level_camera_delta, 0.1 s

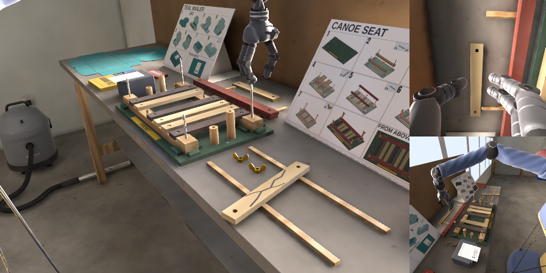R 158 348 1182, -1 100 -1, -88 -2 -47, 44, tips 0 -34 177, 15 33 178, -15 32 178. Base. Camera 1244, -3 43 90, 100 8 0

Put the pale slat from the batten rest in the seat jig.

R501504514501496498501t500500500i500500500m500499500 B500500500
